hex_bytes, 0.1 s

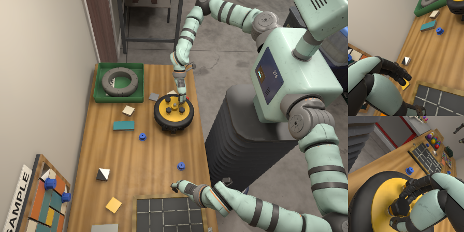R 113 890 712, 0 100 2, 12 2 -99, 31, tips 12 18 104, 20 62 106, 6 61 105. L 109 795 218, 0 100 0, 86 -1 -51, 47, tips 13 -9 105, 20 -69 106, 6 -69 105. Base. Camera 1898, 7 83 56, 100 -9 0

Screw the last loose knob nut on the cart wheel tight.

8008008008037FF5439AE8008008008008008008008008008057FE7FE8008008006AE800800800800800800800800800800800800
